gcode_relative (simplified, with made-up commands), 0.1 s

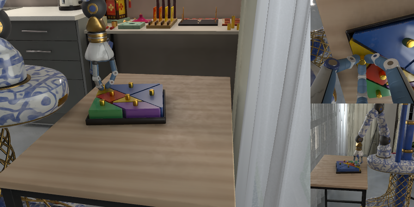R 316 150 63, 0 1 -100, 84 -54 0, 9, tips 0 -13 146, 12 6 146, -10 5 146. Base. Camera 698 -759 409, -20 90 -40, 98 20 -3

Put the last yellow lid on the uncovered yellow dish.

G91 G1 X0.0 Y0.0 Z0.0 A0.0 B0.0 C0.0 S0.0
